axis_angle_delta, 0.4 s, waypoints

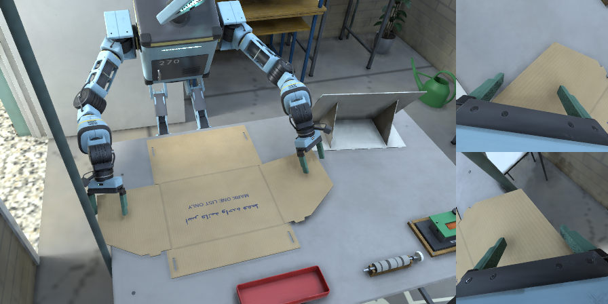R 780 -382 13, 57 -3 -82, -41 -87 -26, 110. L 773 398 60, 47 21 -86, 55 -83 10, 110. Base. Camera 1626 -222 1108, -67 21 -71, 27 96 3

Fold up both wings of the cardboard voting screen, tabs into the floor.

right position: 0.0 0.0 0.0; rotation: 0.74 -0.14 -0.66 0.1
left position: 0.0 0.4 -0.6; rotation: 0.99 0.12 -0.08 0.4
base: 0.0 0.0 0.0
